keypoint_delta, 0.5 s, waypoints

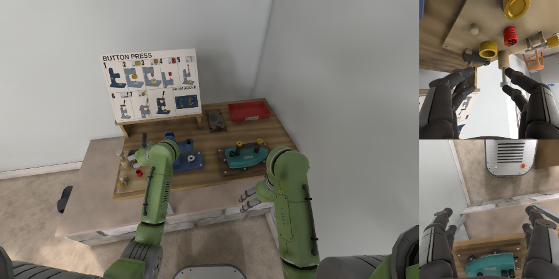R 188 608 230, 0 100 0, -100 0 -3, 126, tips 18 -74 147, 18 74 147, -18 74 147, -18 -74 147. L -307 605 446, -64 62 45, -60 -4 -80, 54, tips 18 35 147, 18 -35 147, -18 -35 147, -18 35 147. Base. Camera 706, 0 75 66, 100 0 0

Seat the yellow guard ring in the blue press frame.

R500500499500500502500500501 L493556524478473480469479496t500500500i500500500m500500500r500500500 B500500500
